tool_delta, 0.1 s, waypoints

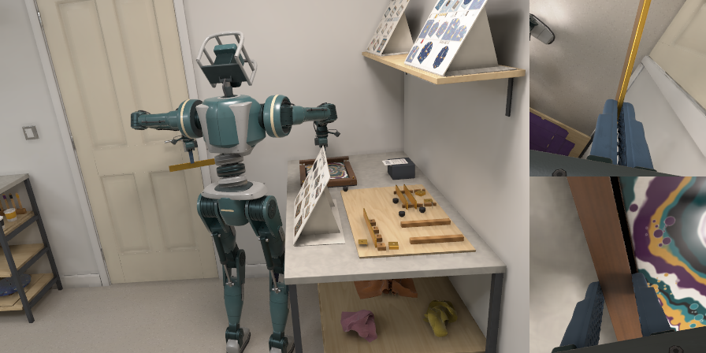R 260 706 2252, 0 100 -2, -6 -2 -100, 29. L -489 657 2283, 0 100 0, -26 0 96, 4. Base. Camera 770, -3 33 94, 99 11 0

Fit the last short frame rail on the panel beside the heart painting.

R500500501497498500490 L500500500500500500497 B500500500
